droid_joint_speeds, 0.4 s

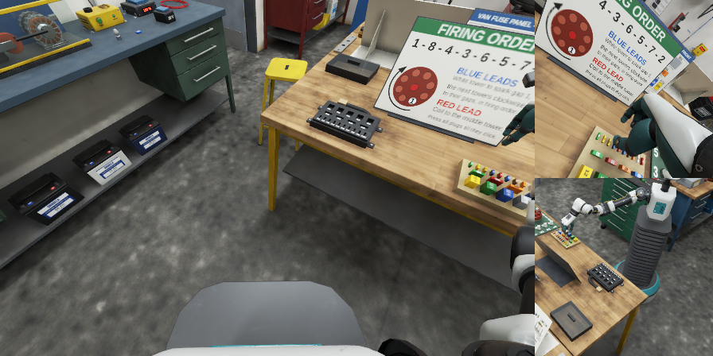R joints 44 54 74 32 -85 19, 508 -651 148, 0 0 -100, 80 -59 0, 15, tips 15 26 125, 16 67 125, 6 44 74, -10 40 66, -21 39 60. Torso joints 301. Base. Camera 102 -7 531, 59 0 -81, -1 -100 0

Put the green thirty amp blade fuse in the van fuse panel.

[-0.28, 0.04, 0.01, 0.07, 0.23, 0.12, 0.85, 0.000, 0.000, 0.000, 0.000, 0.000, 0.000, 0.000, 0.000, 0.000, 0.000, 0.000, 0.000, 0.000, 0.000, 0.000, 0.000, 0.000, 0.000, 0.000]
